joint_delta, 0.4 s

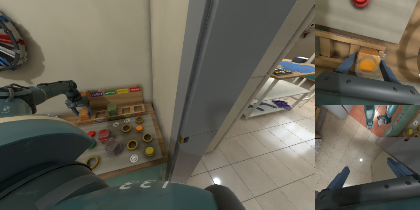R joints -21 134 55 105 136 -99 48, 348 -229 1291, 0 0 -100, 0 100 0, 110. L joints 58 80 -82 45 104 -70 4, 319 722 884, -1 0 -100, -68 74 0, 73. Torso joints 454. Base. Head 29 40. Camera 104 41 1391, 67 36 -64, 48 -88 0

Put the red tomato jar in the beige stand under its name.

L542553525587446450549500 B500500500
